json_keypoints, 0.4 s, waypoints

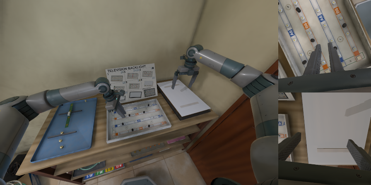R 660 -415 174, 0 0 -100, 0 -100 0, 128. L 529 41 79, -5 -31 -95, -98 18 0, 19. Base. Camera 140 -13 611, 75 -10 -66, -14 -99 0
{"right": {"points": [660.4, -415.2, 293.7, 660.2, -341.0, 173.8, 660.2, -489.0, 173.5]}, "left": {"points": [535.9, 77.6, 193.0, 510.0, 44.2, 78.9, 548.7, 37.2, 79.0]}, "base": [0.0, 0.0, 0.000]}

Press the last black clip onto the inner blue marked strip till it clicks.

{"right": {"points": [660.5, -414.9, 293.5, 660.2, -340.7, 173.6, 660.2, -488.7, 173.4]}, "left": {"points": [594.8, 214.0, 195.4, 572.2, 189.3, 78.5, 611.3, 185.5, 78.3]}}
